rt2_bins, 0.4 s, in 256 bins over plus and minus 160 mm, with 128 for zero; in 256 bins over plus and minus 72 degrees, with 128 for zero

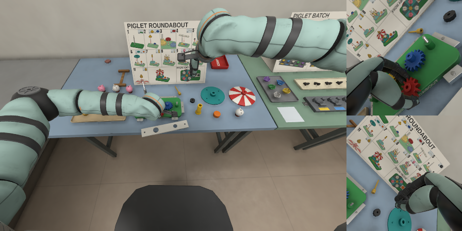R 562 -69 209, -2 1 -100, 100 7 -1, 0, tips 13 36 104, 20 42 105, 5 42 105. L 504 75 28, 0 0 -100, -99 -10 0, 36, tips 13 -13 104, 20 -61 105, 5 -63 105. Base. Head 1 46. Camera 170 1 518, 54 1 -84, 2 -100 0

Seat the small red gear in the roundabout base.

0 128 128 128 128 128 128 255 128 128 128 128 128 128 128 128 128 129 128 140 128 128 128 197 128 124 127 127 131 127 128 129 128 128 128 128 128 128
